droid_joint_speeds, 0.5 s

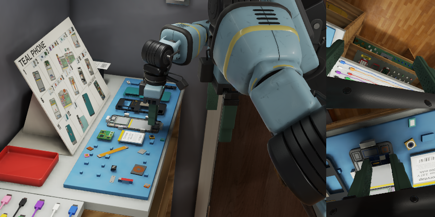R joints 136 80 -109 127 -89 86 -118, 390 -372 51, 1 0 -100, 26 97 0, 29. L joints 159 40 -81 114 -46 106 -96, 330 156 335, 0 0 -100, 0 100 0, 110. Torso joints 378. Base. Camera 538 923 744, -12 -88 -45, -99 10 7

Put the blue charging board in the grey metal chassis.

[-0.04, 0.09, -0.01, 0.04, -0.05, -0.02, -0.06, 0.76, 0.00, 0.00, 0.00, 0.00, 0.00, 0.00, 0.00, 0.00, 0.000, 0.000, 0.000, 0.000]
